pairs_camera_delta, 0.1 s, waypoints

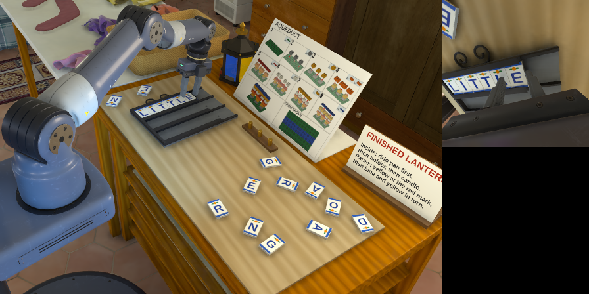R -107 -186 1524, -22 83 51, 76 -19 62, 41. Base. Camera 878, 6 -77 -64

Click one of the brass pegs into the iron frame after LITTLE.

position x=+11 y=-9 z=-20 rotation rx=+3.0 ry=+2.5 rz=-2.7 | base forward=+0 left=+0 turn_left=+0.0
